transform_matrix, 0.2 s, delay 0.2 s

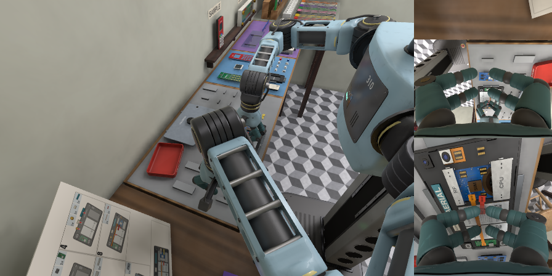R 375 -39 9, 2 8 -100, -97 25 0, 6, tips 19 -11 109, 19 11 109, -19 11 109, -19 -11 109. L 380 247 131, -2 -14 -99, 99 -12 0, 16, tips 19 16 109, 19 -16 109, -19 -16 109, -19 15 109. Base. Camera 318 499 586, 24 -64 -73, -95 -30 -5
right matrix: -0.251 -0.968 0.020 0.375 -0.964 0.251 0.085 -0.039 -0.087 0.002 -0.996 0.009; gripper: 0.006; thumb: 0.019 -0.011 0.109; index: 0.019 0.011 0.109; middle: -0.019 0.011 0.109; ring: -0.019 -0.011 0.109
left matrix: 0.122 0.992 -0.019 0.380 0.983 -0.124 -0.136 0.247 -0.137 -0.002 -0.991 0.131; gripper: 0.016; thumb: 0.019 0.016 0.109; index: 0.019 -0.016 0.109; middle: -0.019 -0.016 0.109; ring: -0.019 0.015 0.109
base: 0.000 0.000 0.000

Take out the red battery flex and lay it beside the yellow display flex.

right matrix: -0.250 -0.968 0.021 0.375 -0.964 0.251 0.085 -0.038 -0.087 0.001 -0.996 0.003; ring: -0.019 -0.011 0.110
left matrix: 0.123 0.992 -0.019 0.380 0.983 -0.125 -0.135 0.247 -0.137 -0.002 -0.991 0.131; thumb: 0.019 0.016 0.110; ring: -0.019 0.016 0.109
